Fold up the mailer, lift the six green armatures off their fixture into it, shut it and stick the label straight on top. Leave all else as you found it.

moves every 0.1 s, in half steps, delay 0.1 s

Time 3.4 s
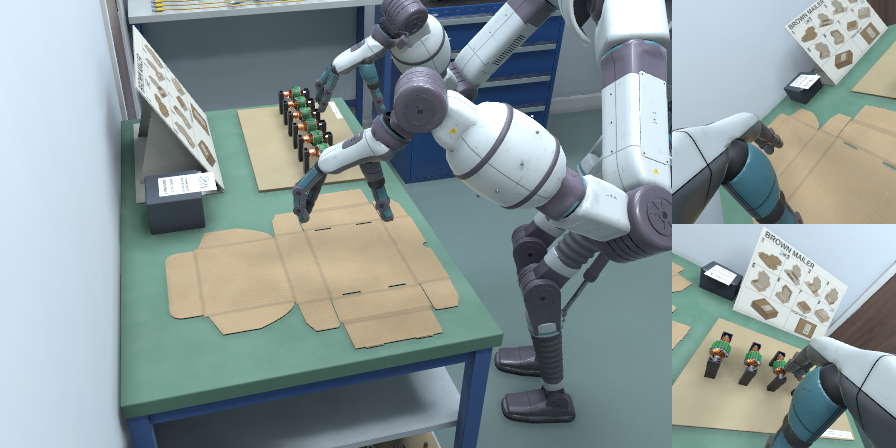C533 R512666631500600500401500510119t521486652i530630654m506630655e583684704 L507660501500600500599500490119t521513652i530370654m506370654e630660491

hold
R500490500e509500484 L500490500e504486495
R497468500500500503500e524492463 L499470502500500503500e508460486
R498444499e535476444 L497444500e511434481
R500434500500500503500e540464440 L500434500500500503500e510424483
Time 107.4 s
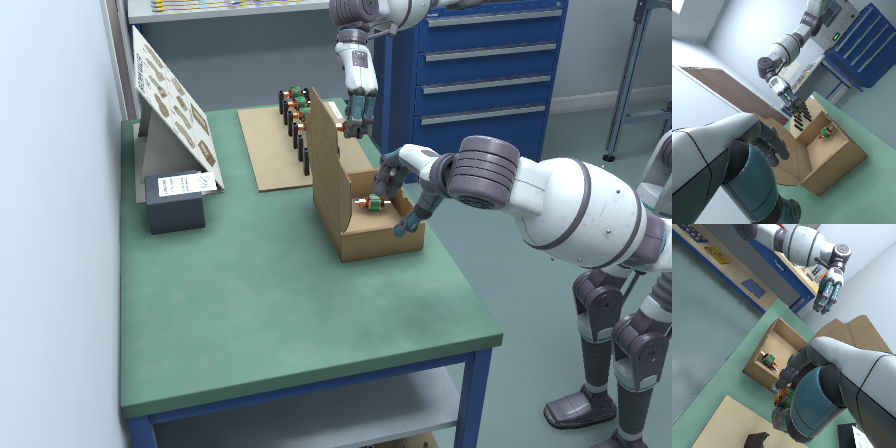C533 R514659586481598499517503401027t523538652i534583654m508587654e584613698 L527652492458587525524537411062t521483653i534401654m509401654e653656468

R550504400e478520452
R542500397e475516442
R538506396498500499500e474518437
R530520396e476522431
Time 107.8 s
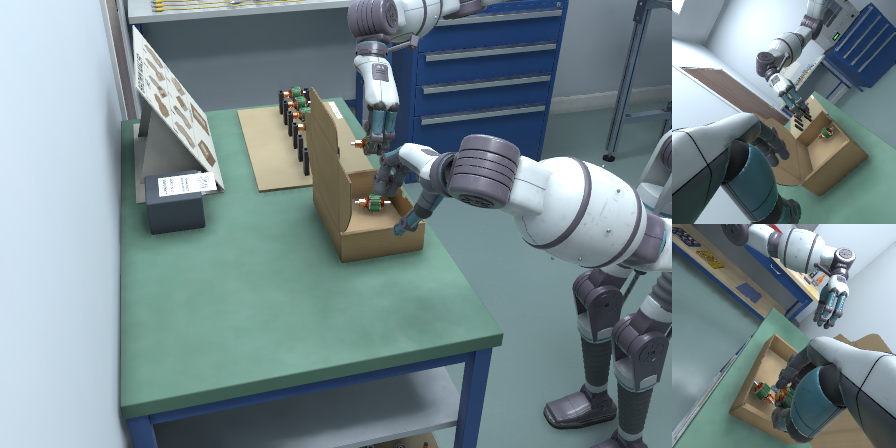C533 R523660566482598498516501401027t523538652i534583654m508587654e579617687 L527652492458587525525537411062t521483653i534401654m509401654e653656468

R524534402
R517556418
R508572437
R500584463t499527490
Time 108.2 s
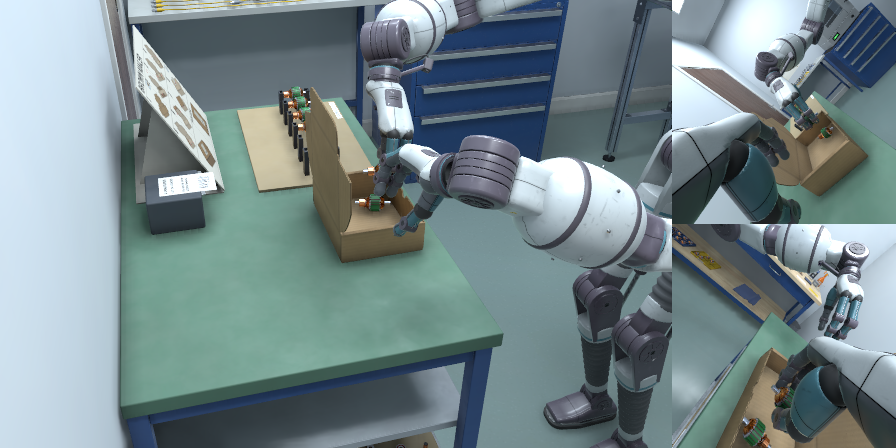C533 R528669548483599498516501401027t523538652i534583654m508588654e577623674 L527652492458587525525537411062t521483653i534401654m509401654e653656468

R498586482
R497570498
R498548503
R495524514
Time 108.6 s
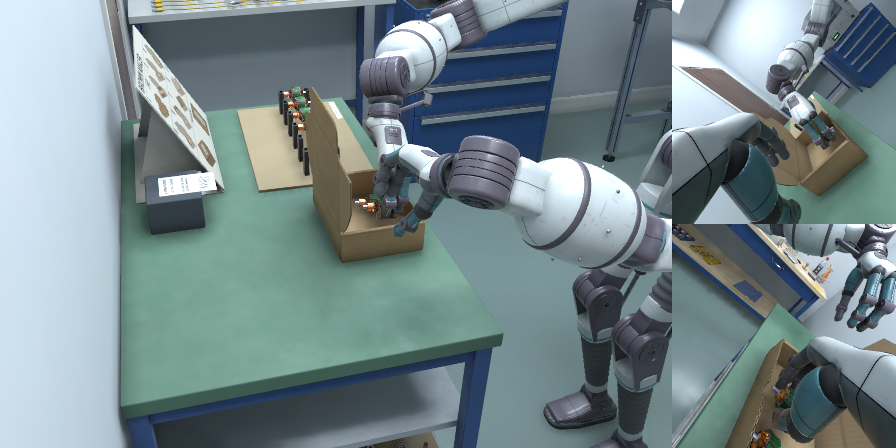C533 R527684544483599498516500401027t522538652i534583654m508588655e579629670 L527652492458587525525537411062t521483653i534401654m509401654e653656468

R495510524
R492502531e504492525
R492502531t499520493i498491497m500487495e502490524
R492500521t500507498i499497499m500495499
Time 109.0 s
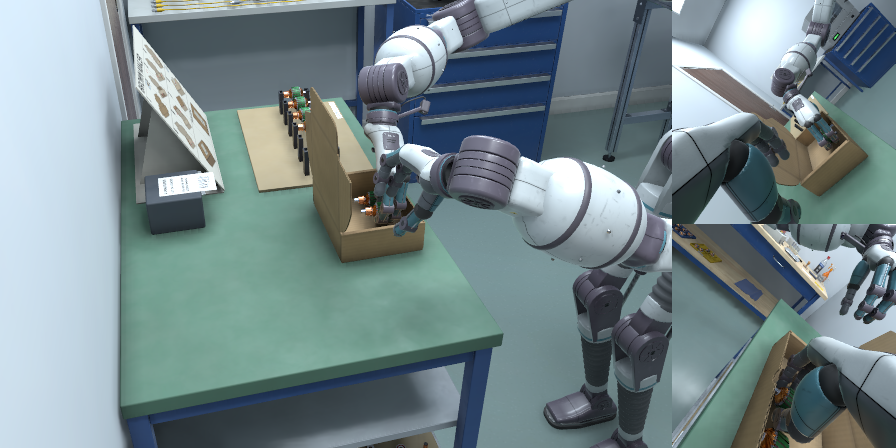C533 R526686548482598497516500401027t522538652i534583654m508588655e580629674 L527652492458587525525538411062t521483653i534401654m509401654e653656468

R499500509t500499500i500501500m500501500
hold
Ri500501500m500501500
Rt500500499i500501500
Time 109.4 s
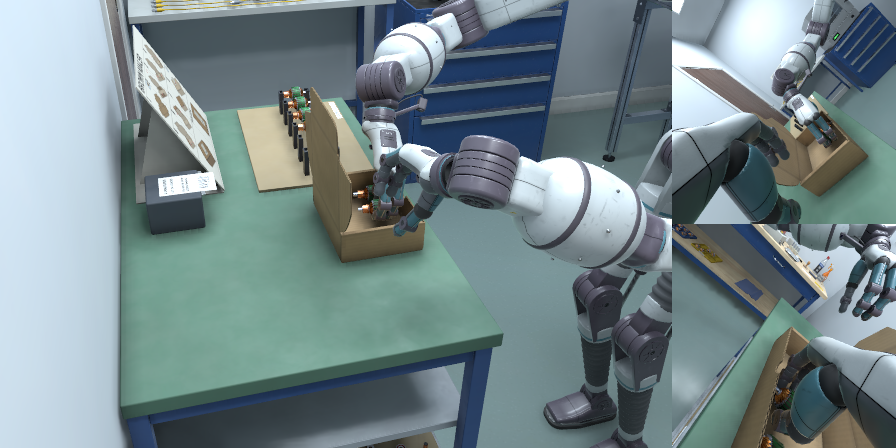C533 R525686550482598497516500401031t522536652i534584654m508589655e580628675 L527652492458587525525537411062t521483653i534401654m509401654e653656468

R500498500t500499500i500502500m500502500
R504482501
R507462500t500498500i500502500
R509444504i500501500
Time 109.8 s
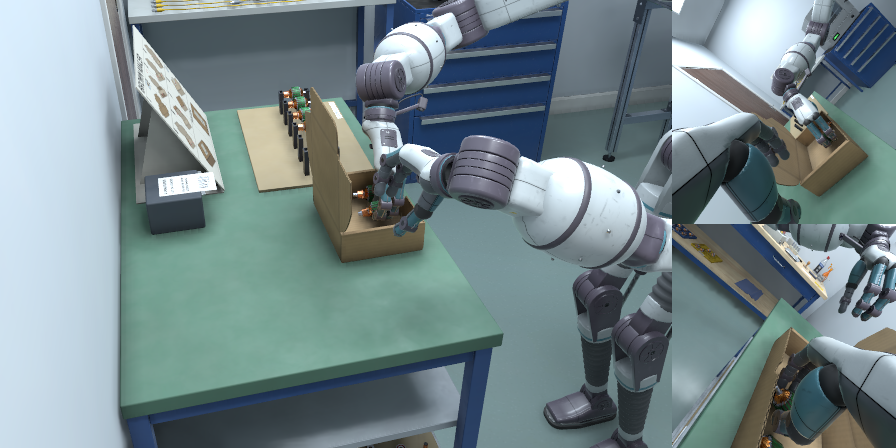C533 R526684550482598497516500401034t522535652i534586654m508591655e580627676 L527653492458587525525537411062t521483653i534401654m509401654e653656468

R507436510t500495500i500502500
R505430521t500494501i500502500
R500430534t499494501i500502500
R485442558m501499500
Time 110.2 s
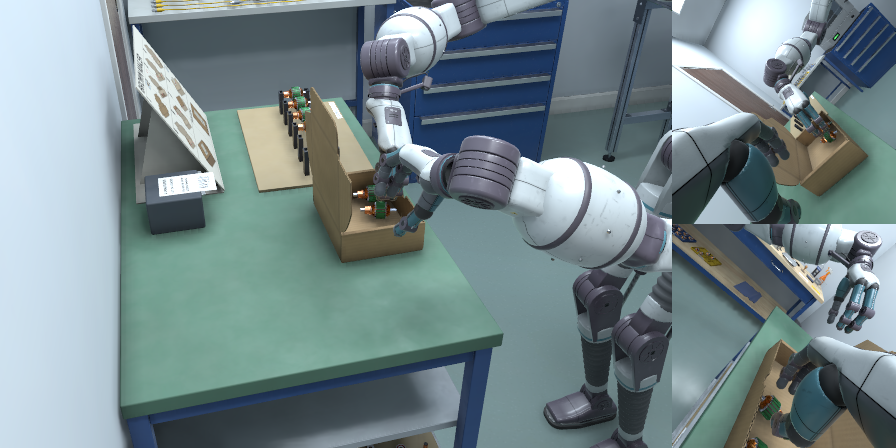C533 R527671553482598497516500401041t522529652i534588654m508592655e579622680 L527652492458587525525538411062t521483653i534401654m509401654e653656468

R468456583t500497501i499502501
R455468596e515468558
R453472599e516468556
R450476600e517472552
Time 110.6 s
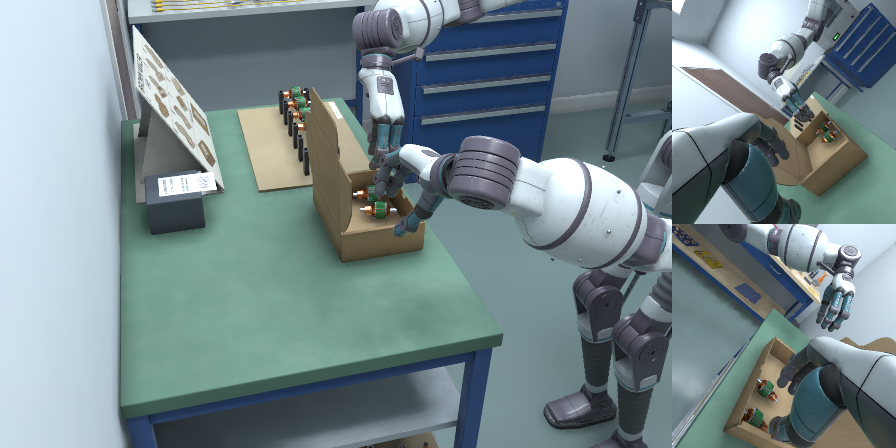C533 R521662569482598497516500401045t522526653i533591655m509591655e582616692 L527652492458587525525538411062t521483653i534401654m509401654e653656468

R451488598e519480546
R449494599e518484543
R449494599500500503500e520484541
R450500600499498504500e521486540
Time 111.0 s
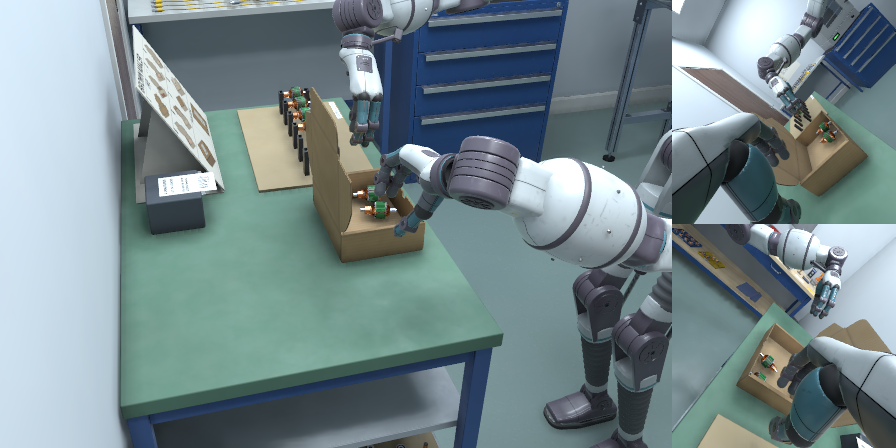C533 R511659589482598497516500401045t522525654i533591655m509591655e586612701 L527652492458587525525538411062t521483653i534401654m509401654e653656468

R449500601500498507500
R449498599500498507500
R449500599499496509500
R449500599499496512500
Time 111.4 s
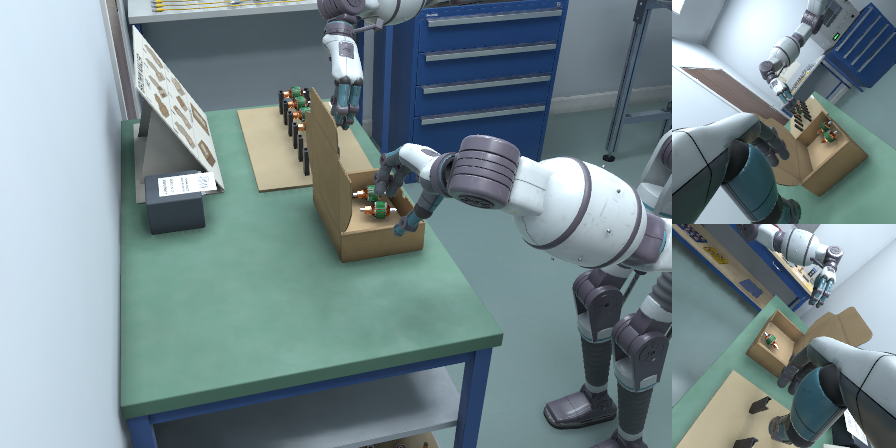C533 R501659608478597495518499402045t522525654i533591655m509591655e590611707 L527652492458587525525537411062t521483653i534401654m509401654e653656468

R449500599499496514500e519488528
R450500597499496514500e517486524
R451500593498496513500e513490519
R468502561499496509500
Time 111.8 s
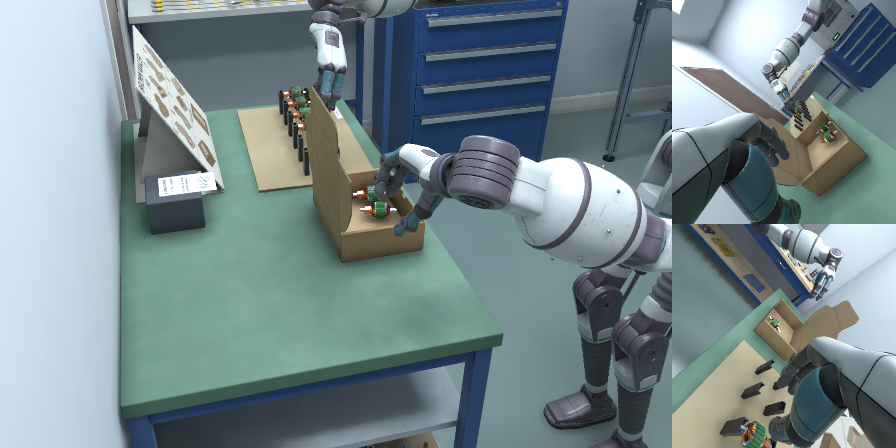C533 R490659628469595493521500402045t522525654i533591655m509591655e594609712 L527652492458587525525538411062t521483653i534401654m509401654e653656468

hold
hold
hold
hold
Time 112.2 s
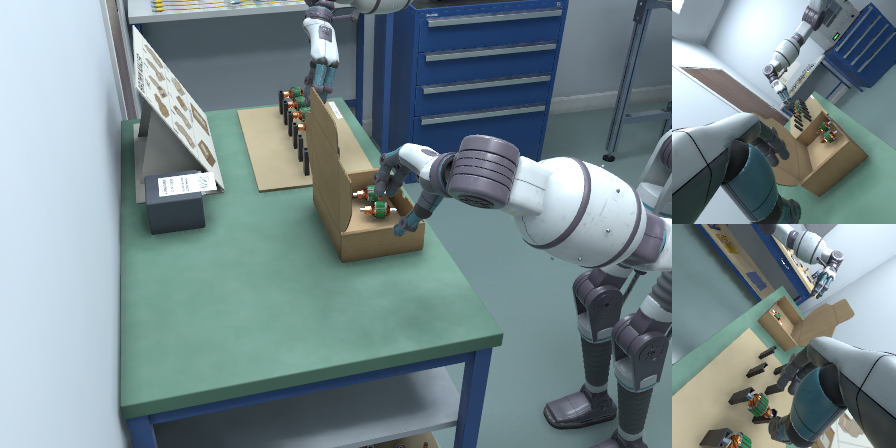C533 R487659633467594492523500403045t522525654i533591655m509591655e594609713 L527652492458587525525537411062t521483653i534401654m509401654e653656468

R500500500
R499504502501500498500
R496526499511500491500
R492550494521502481500
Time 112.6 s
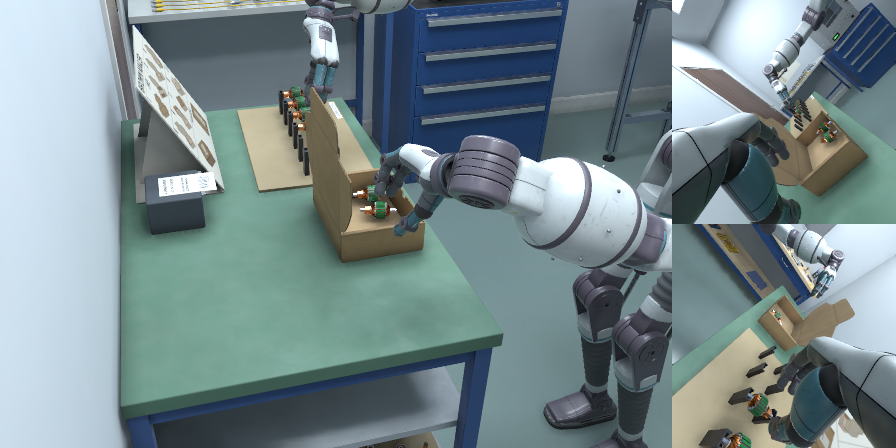C533 R488660634467594493523501403045t522525654i533591655m509591655e593609712 L527652492458587525525537411062t521483653i534401654m509401654e653656468

R491564491526502477500
R493566493528504478500
R498556496521502485500
R501544498510502493500
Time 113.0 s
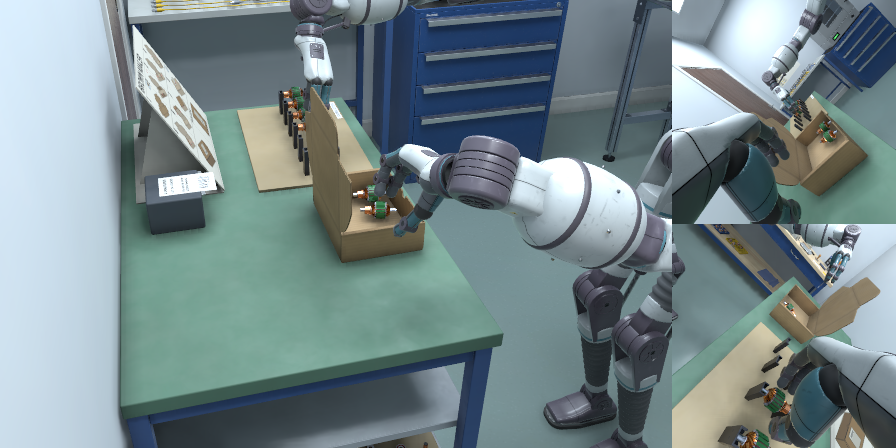C533 R487672633481598509522514403046t522525654i533592655m509591655e585610701 L527653491458587525525537411062t521483653i534401654m509401654e653656468

R501526506i500498499
R500512507i500497499
Rt500499500m500498499
Rt500501500i500499500
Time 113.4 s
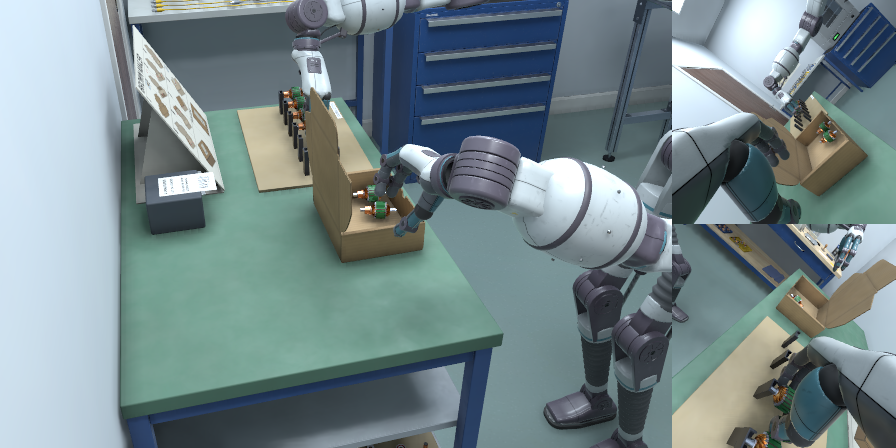C533 R487677633483598512522516404044t522527653i534591654m509592655e585612699 L527652492458587525525537411062t521483653i534401654m509401654e653656468

Rt500504500i500501500
Rm500499500
Rt500504500
Rt499504500
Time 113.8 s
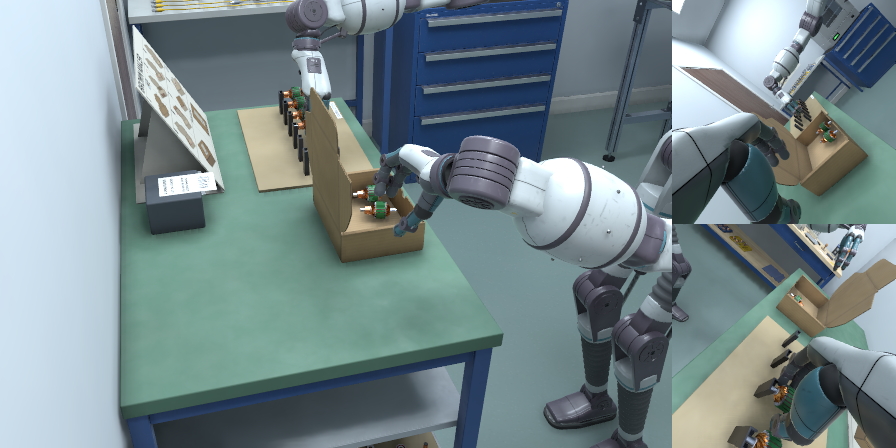C533 R487677633483598512522516404041t522531653i534592654m509592655e585612700 L527652492458587525525537411062t521483653i534401654m509401654e653656468

Rt499504500
Rt500504500
Rt500501499i500499500m500497499
Rt501510497i499493499m499492498
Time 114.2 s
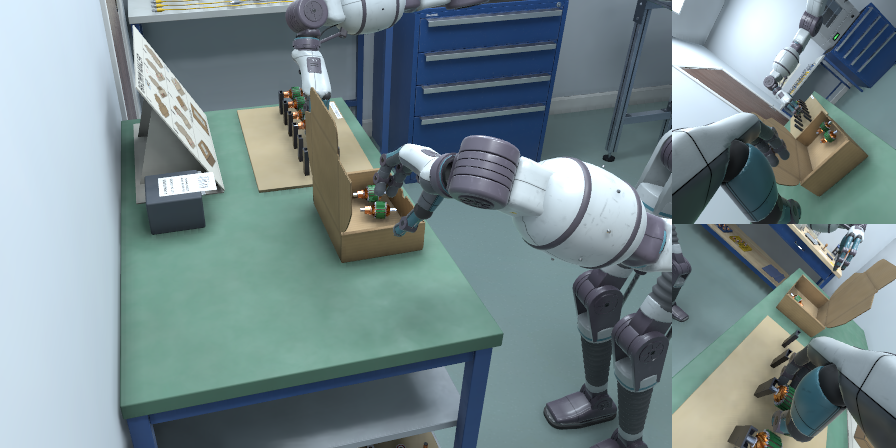C533 R487677633483598512522516404037t521536653i534592654m509593655e585612700 L527652492458587525525537411062t521483653i534401654m509401654e653656468

Rt502521493i499488498m499487496
Rt503528490i499484497m499483495
Rt502524491i499487497m500486495
R500496500t502518495i499490498m500489497
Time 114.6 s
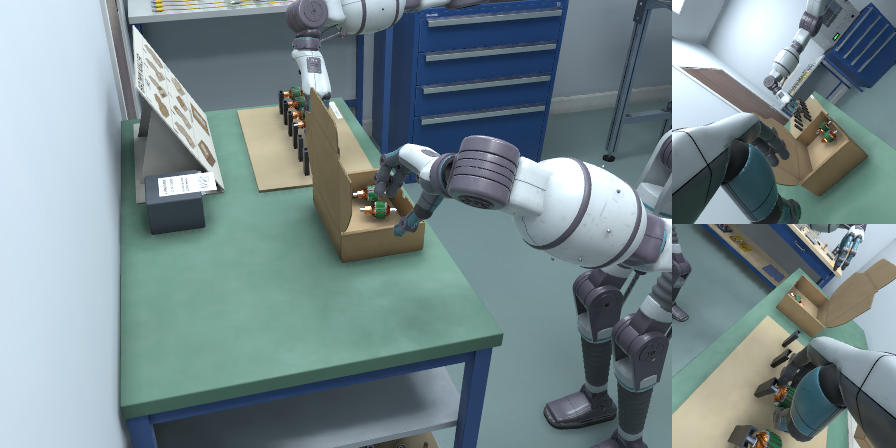C533 R487677633483598512522516404030t522540652i534589654m508590654e585612700 L527652492458587525525537411062t521483653i534401654m509401654e653656468

R500486500
R500472500
R502452501498500503500t501521493i498489498m500488497e501478516
R502436501494500505500t501520493e507474525
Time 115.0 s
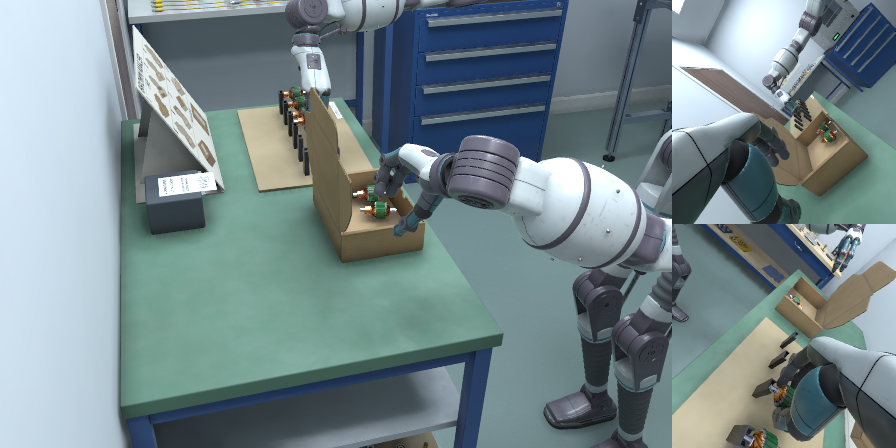C533 R487672633482598512522516404030t522539652i534589654m509589654e585610701 L527652492458587525525537411062t521483653i534401654m509401654e653656468

R503426502487498511500i499490498e516478536
R505430504483498513500t502523492i499488498m500487496e524486539
R505456504486498509500t502526490i499486497m500485495
Rt502528490
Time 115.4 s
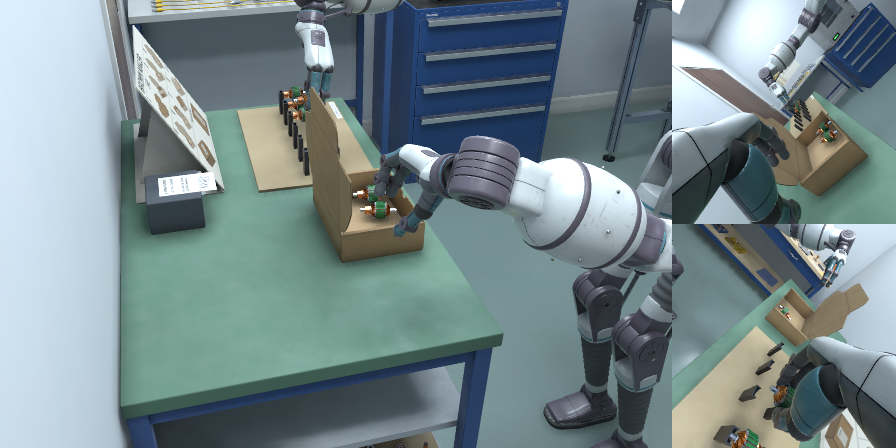C533 R487659634475597503522509403030t522539652i534589654m509589654e588606708 L527652492458587525524538411062t521483653i534401654m509401654e653656468

hold
R497502498
hold
R514496481
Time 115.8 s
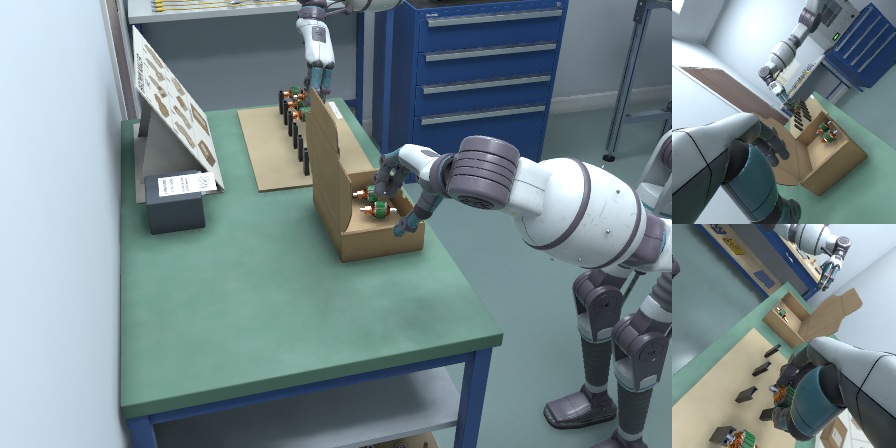C533 R487659633475597502522508403030t522539652i534589654m509589654e588606708 L527652492458587525525537411062t521483653i534401654m509401654e653656468

R537498448497502498500
R557498418495504496500
R561498406495504496500e503510500
R559500404496502495500e499508494
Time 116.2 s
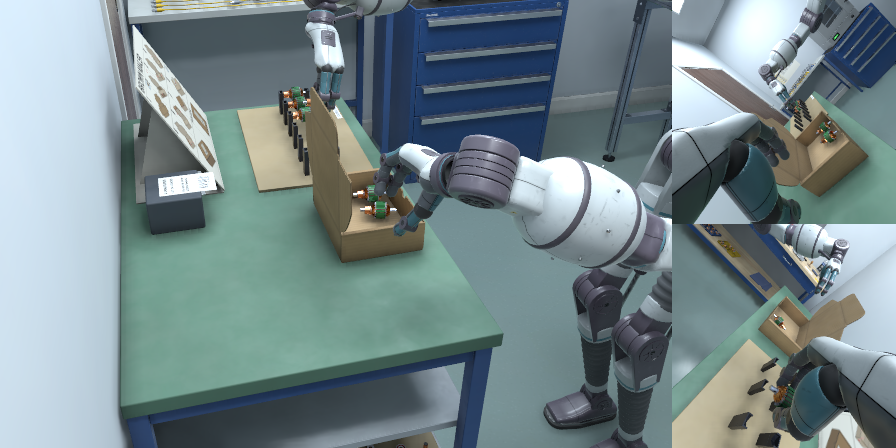C533 R496659620477597501520506402030t522539652i534589654m509589654e589608708 L527652492458587525525537411062t521483653i534401654m509401654e653656468

R557500403494502495500e495510486
R556500402494502495500e493516483
R555500404494502495500e491516479
R553502403494502495500
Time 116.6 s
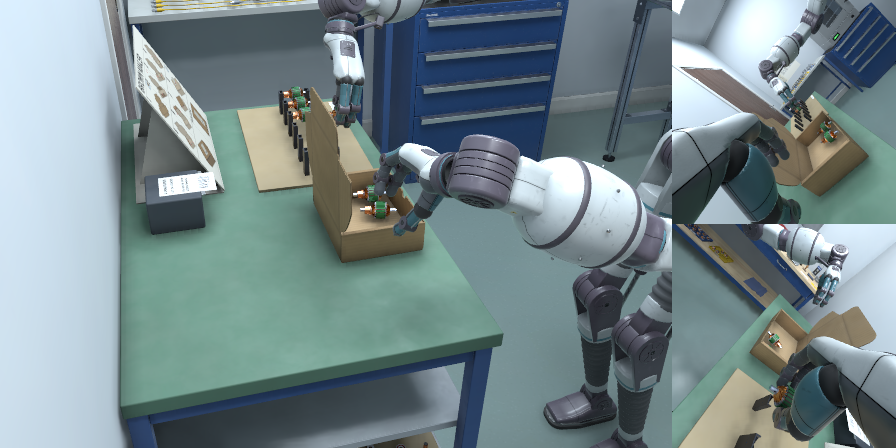C533 R507659600480598498519502402030t522539652i534589654m509589654e588611705 L527653492458587525525537411062t521483653i534401654m509401654e653656468

R550498400492502497500
R548498399492502497500
R545502400492502497500
R541500399492502497500e480518456
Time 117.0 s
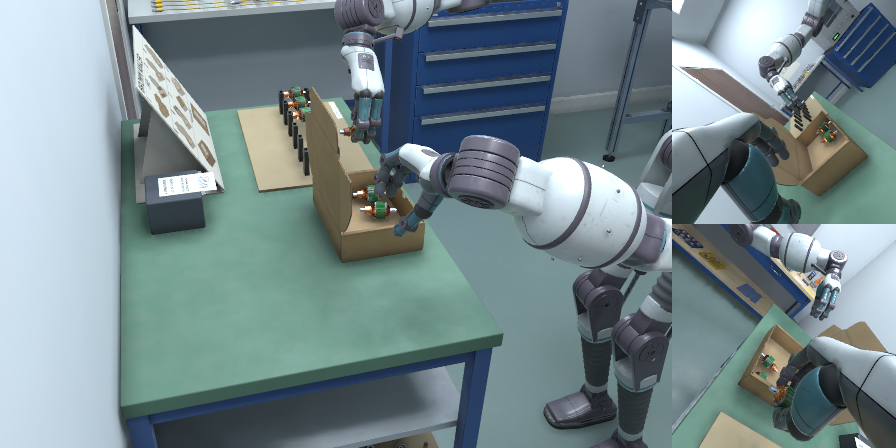C533 R517660580482598494517497401030t522539652i534589654m509589654e585615697 L527652492458587525525537411062t521483653i534401654m509401654e653656468

R540500396491500496500e477516449
R536500395492500497500
R534502394491500499500
R530510396491500499500
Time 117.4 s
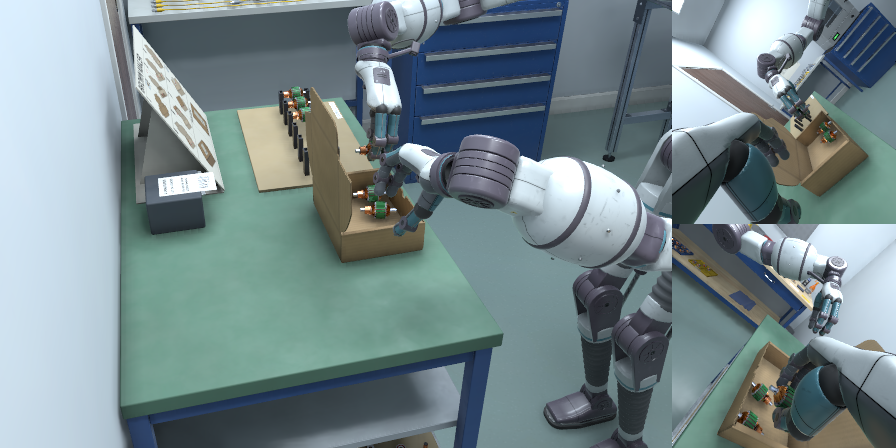C533 R524660559484598489516492402030t522539652i534589654m509589654e580619686 L527652492458587525525537411062t521483653i534401654m509401654e653656468

R528528399491500499500
R520550411491500499500
R511568427e500538448
R505582449e505538459
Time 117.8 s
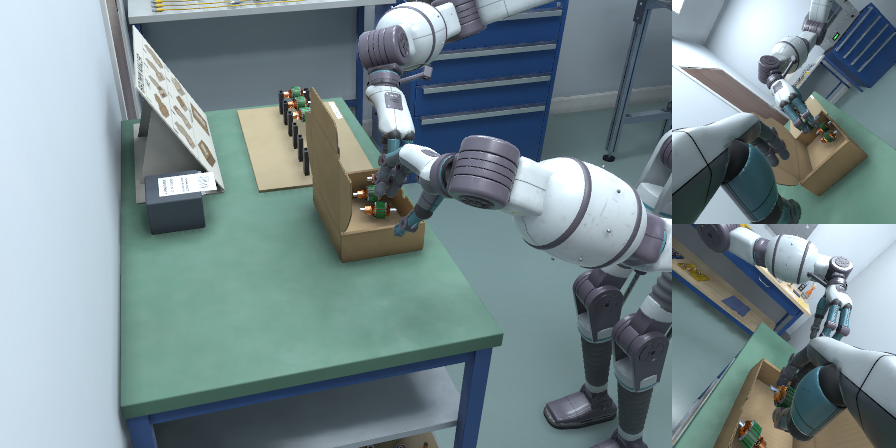C533 R528669541486598485516487402030t522539652i534589654m509589654e579627674 L527652492458587525525537411062t521483653i534401654m509401654e653656468

R501586468e509538470
R500580483e513536482
R500560493e513526489
R498534496t501514496i499493499m500492498e508514496
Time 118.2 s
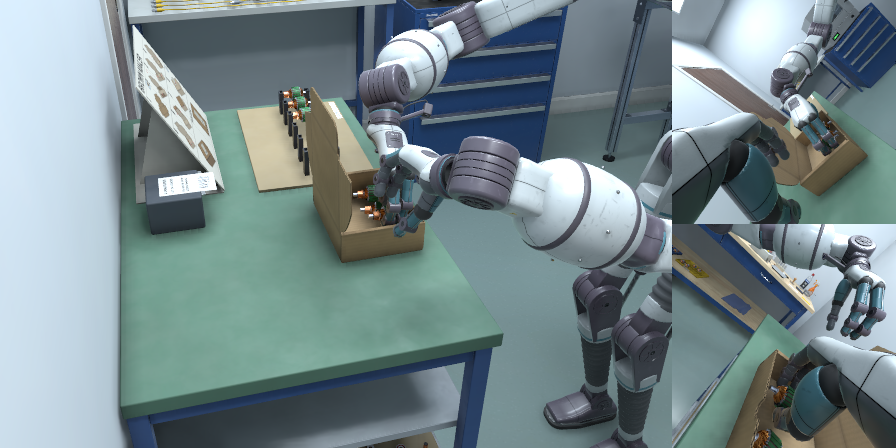C533 R528684536485598484516487402030t522539652i534589654m509589654e580633668 L527652492458587525525537411062t521483653i534401654m509401654e653656468

R500516500499500502500t499500500i500499500m500499500e506506499
Rt500499500i500501500m500501500
hold
Rt501500500i500501500m500501500
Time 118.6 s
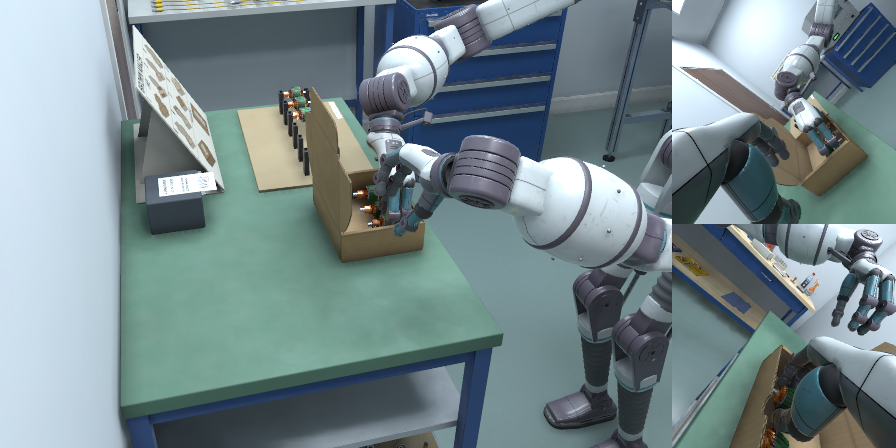C533 R528686536485598484516487402034t521537653i534590655m509591655e581634668 L527652492458587525525537411062t521483653i534401654m509401654e653656468

hold
R500490503i500501500
R504472505m500499499
R506450509t500499499m500500499
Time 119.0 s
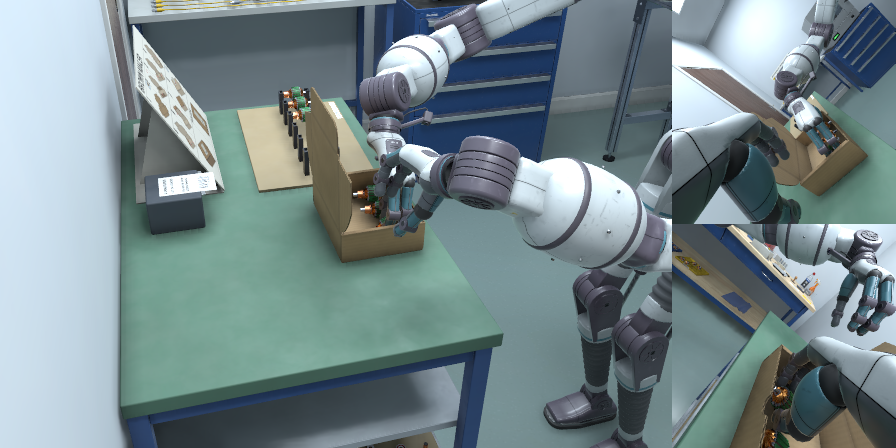C533 R529684536485598484516487402035t522537653i535592655m509592655e581633669 L527653492458587525525537411062t521483653i534401654m509401654e653656468

R507438515
R505434524t500492500i499502500m500502500
R504430532t500491501i499501500m500500501
R493438551503500500500i500499500m500499500
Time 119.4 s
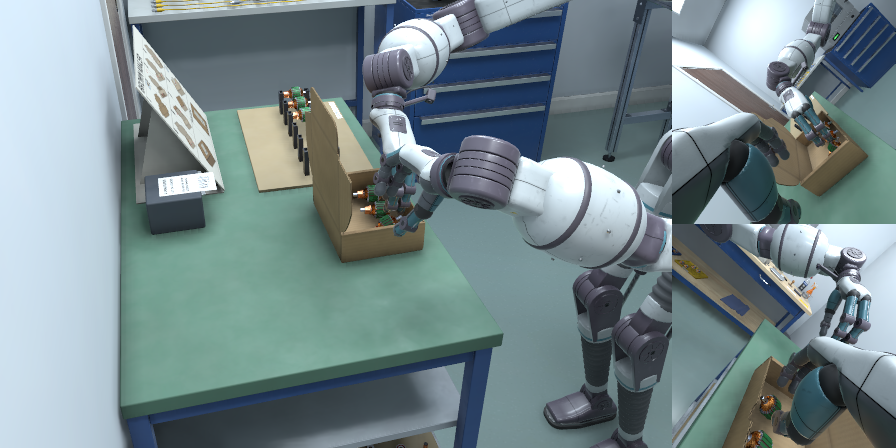C533 R530671540484597484516486402042t522531652i534593655m509593654e580628674 L527652492458587525525538411062t521483653i534401654m509401654e653656468

R475454578508500499500t500496501i500498500m500498500e498456550
R461468598513500499500t500497501i500498500m500498500e500454554
R456472606514500501500t500498500e503456554
R456478606514500501500e507464552
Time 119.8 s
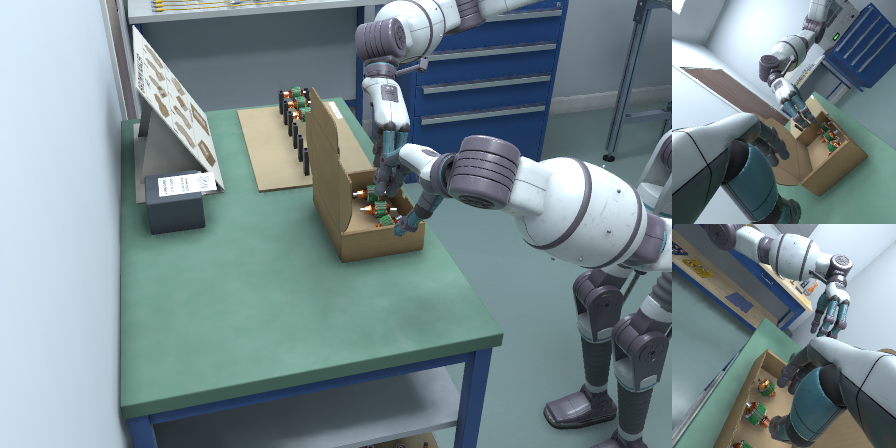C533 R524663558484598490516493402044t521526653i534590655m509591655e580620685 L527652492458587525525538411062t521483653i534401654m509401654e653656468

R456480606512500501500e510466551
R454484608509500501500e514468552
R454490608506500502500
R453492609
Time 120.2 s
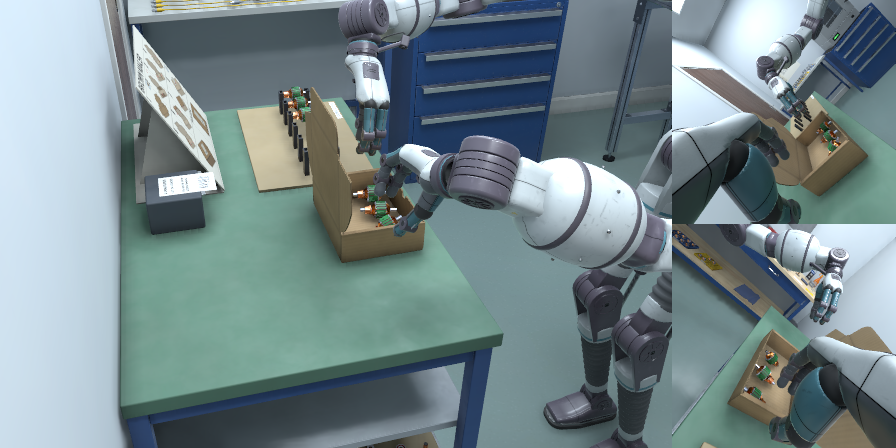C533 R515660580482598496516499401044t521526653i534590655m509590655e583614696 L527652492458587525525538411062t521483653i534401654m509401654e653656468

R452496608503498502500
R453500609502498504500
R453500607501498506500
R454500608501498506500e522482541
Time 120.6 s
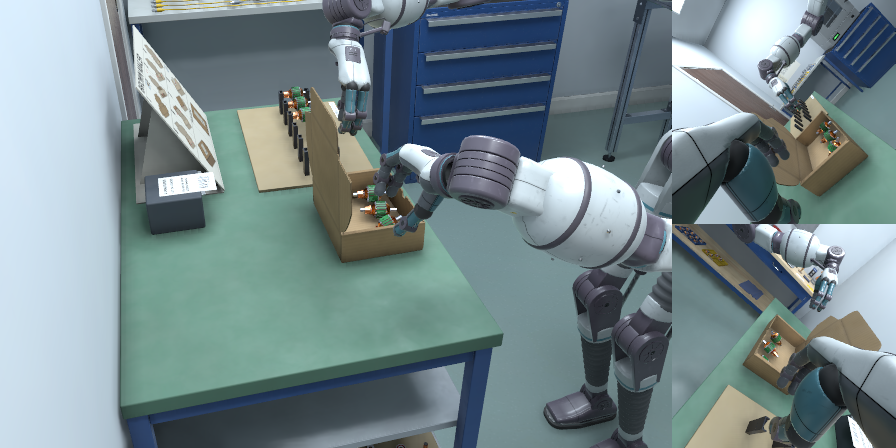C533 R506659601480598497518500402044t521526653i534590655m509590655e588612704 L527652492458587525525538411062t521483653i534401654m509401654e653656468

R452498608500498507500e520480537
R452500608500498507500e520482534
R452500608500498507500e519488528
R452500608499498509500e517490524
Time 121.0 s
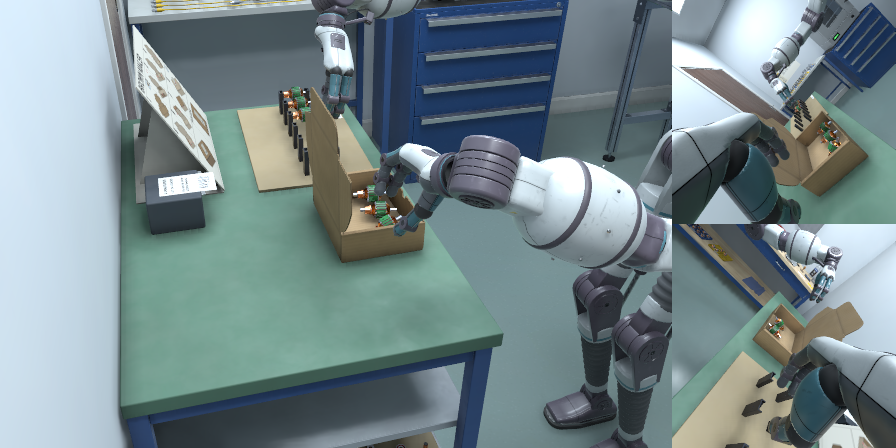C533 R496659623475597495519500402044t521526653i534590655m509590655e592608711 L527652492458587525525537411062t521483653i534401654m509401654e653656468

R452500608499496509500e516490522
R452502608499496512500
R450502607499496512500
R462502584499498509500
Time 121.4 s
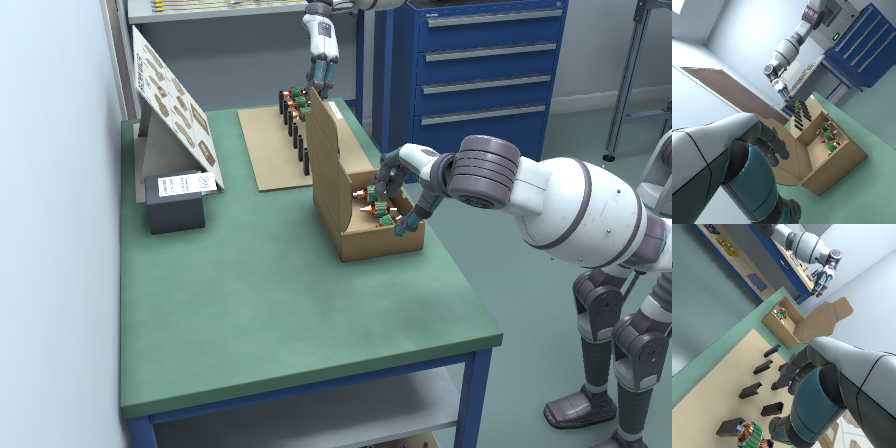C533 R486659644469595493522500402044t521526653i534590655m509590655e595607715 L527652492458587525525537411062t521483653i534401654m509401654e653656468

R480498545
Rm500501500
R500498497
hold
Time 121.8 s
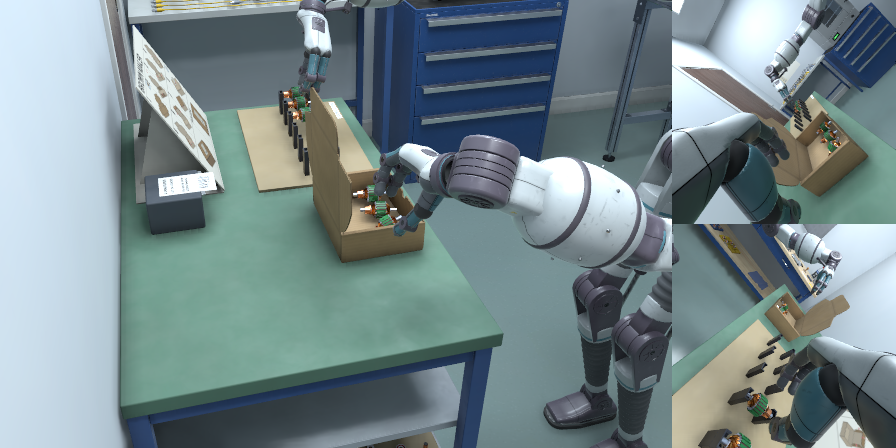C533 R483659650467594492522500403045t521526653i534590655m509591655e595607715 L527652492458587525525537411062t521483653i534401654m509401654e653656468

R498504499503500500500
R497528498511500491500
R494552495522502484500
R493566493526502477500
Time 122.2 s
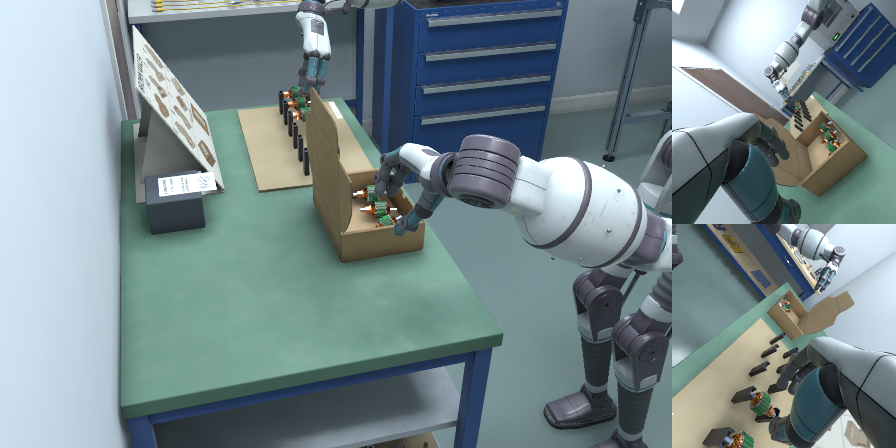C533 R483664650472596499522505403045t521526653i534590655m509591655e592608711 L527652492458587525525537411062t521483653i534401654m509401654e653656468

R495566494528502478500e457500444
R498556496519502484500e470502459
R500542500510502493500
R502528504
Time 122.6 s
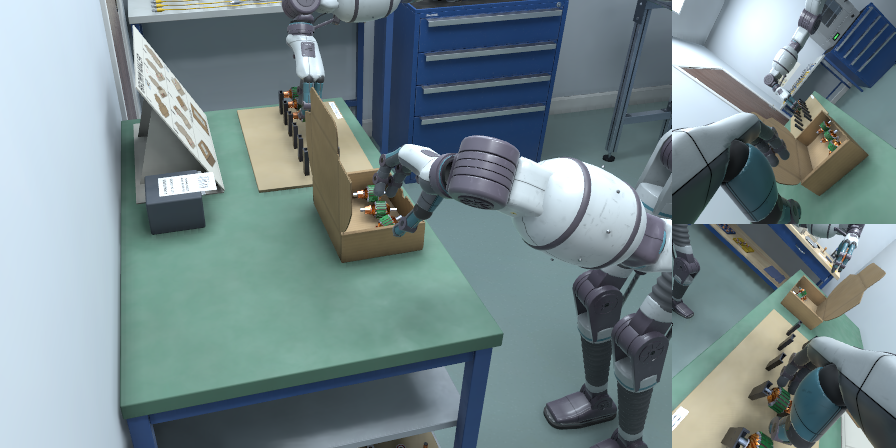C533 R483675649483598511522515404047t521526653i534593655m509592655e586609703 L527653491458587525525537411062t521483653i534401654m509401654e653656468

hold
Rm500498499
Rt500501500m500499499
Rt500504501i500499500m500499500
